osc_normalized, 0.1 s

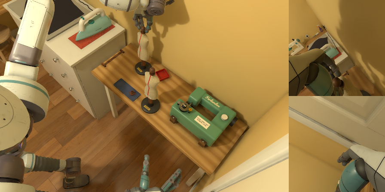R 642 -82 1022, 50 86 12, 86 -51 1, 119, tips 21 -14 152, 30 130 154, 6 130 155. L 641 653 1121, 1 0 -100, 58 -81 1, 29, tips 21 -33 153, 33 -83 154, 9 -82 155. Base. Camera 544 -291 1930, 6 52 -85, 99 -10 0

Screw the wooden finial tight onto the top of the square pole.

[0.000, 0.000, 0.000, 0.000, 0.000, 0.000, -1.00, 0.000, 0.000, 0.000, 0.000, 0.000, 0.000, 0.000, 0.000, 0.000, 0.000, 0.000, 0.000, 0.000, 0.000, 0.000, 0.63, 0.000, -0.006, 0.000, 0.000, 0.007, 0.000, 0.000, 0.009, 0.003, 0.000, 0.000, 0.000]
